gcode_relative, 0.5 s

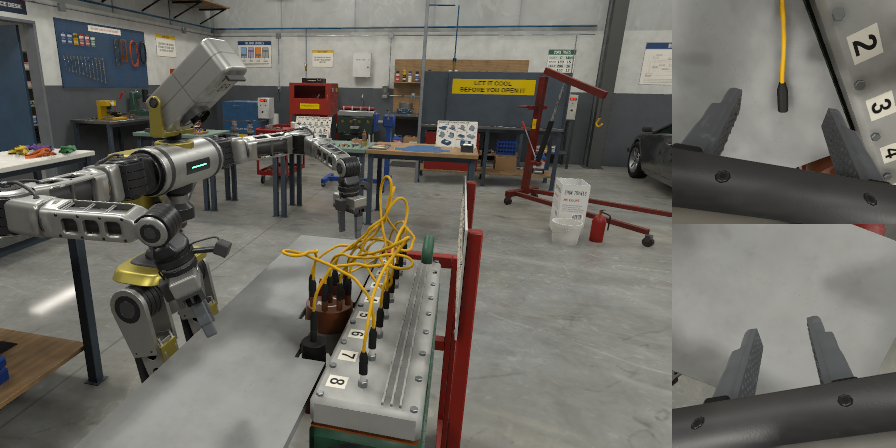R 391 -452 177, 28 19 -94, 56 -83 0, 40. L 481 264 153, 3 5 -100, 80 -61 -1, 71. Base. Camera 830 -1159 610, -26 92 -28, 96 27 2

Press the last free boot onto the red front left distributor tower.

T2 G91 G1 X-13.5 Y-17.2 Z-16.8 A-15.9 B11.5 C5.3 S70.9
